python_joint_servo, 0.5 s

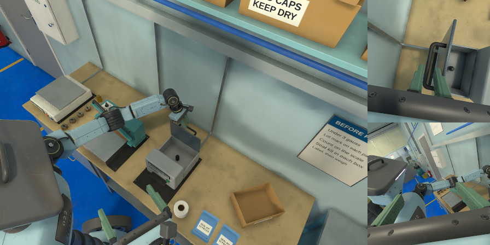R joints 84 23 -27 89 -41 83 -15, 343 -59 1519, -45 88 -13, 88 42 -21, 110. L joints 54 44 -25 51 -119 79 -59, 594 501 1018, 38 -18 -91, -70 -70 -16, 20. Torso joints 401. Camera 427 -250 2078, 12 58 -81, 99 -15 3
right.servo_j([1.460, 0.407, -0.473, 1.554, -0.713, 1.447, -0.259])
right.gripper.move(0.110)
left.servo_j([0.935, 0.772, -0.437, 0.888, -2.071, 1.385, -1.033])
left.gripper.move(0.020)
torso.move(0.401)

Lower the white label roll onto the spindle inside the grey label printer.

left.servo_j([0.757, 0.863, -0.390, 1.354, -2.034, 1.481, -0.684])
left.gripper.move(0.041)
